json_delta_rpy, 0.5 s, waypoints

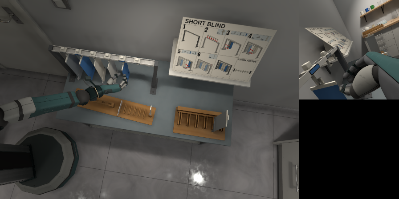R 881 185 288, 62 70 -35, 76 -65 5, 16, tips 15 31 125, 21 62 126, 5 62 125. Base. Camera 886 -259 1316, 9 26 -96, 95 -30 1

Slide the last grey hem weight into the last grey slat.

{"arm": {"position": {"x": 0.2, "y": -1.3, "z": 0.0}, "thumb": {"thumb_x": 0.0, "thumb_y": -0.8, "thumb_z": -1.0}, "index": {"index_x": 0.0, "index_y": -0.1, "index_z": 0.0}, "middle": {"middle_x": 0.6, "middle_y": 1.0, "middle_z": -0.7}}, "base": {"forward": 0.0, "left": 0.0, "turn_left": -4.0}}
